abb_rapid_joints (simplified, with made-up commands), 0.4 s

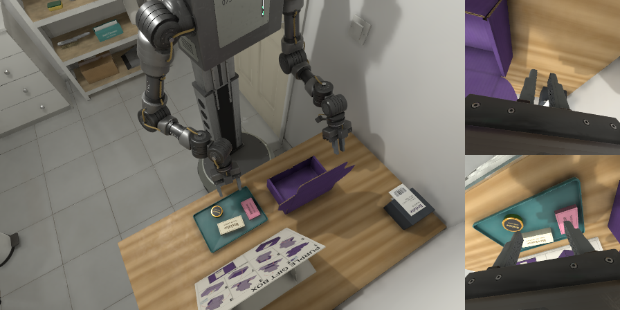R joints -12 19 -14 112 -10 -78 49, 384 -295 839, 34 -12 -93, 32 95 0, 70. L joints 5 2 -14 94 -2 -68 7, 539 174 860, 50 -8 -86, 17 99 0, 20. Torso joints 914. Base. Camera 778 -505 1851, -44 27 -86, 61 79 -6
T_ROB_R: MoveAbsJ [-12.4,19.2,-13.7,112.1,-9.7,-78.0,49.1], v10, fine, tool0;
T_ROB_R: g_MoveTo 70.3;
T_ROB_L: MoveAbsJ [5.3,2.1,-13.7,93.8,-1.8,-68.4,6.6], v10, fine, tool0;
T_ROB_L: g_MoveTo 19.8;
Set_torso [913.9];
Set_base [0.0,0.0,0.0];

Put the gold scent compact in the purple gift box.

T_ROB_R: MoveAbsJ [-15.5,14.0,4.8,106.8,-19.8,-71.8,45.8], v200, fine, tool0;
T_ROB_L: MoveAbsJ [5.2,2.1,-13.6,93.7,-1.8,-68.2,6.6], v10, fine, tool0;
Set_base [-0.2,0.0,0.0];
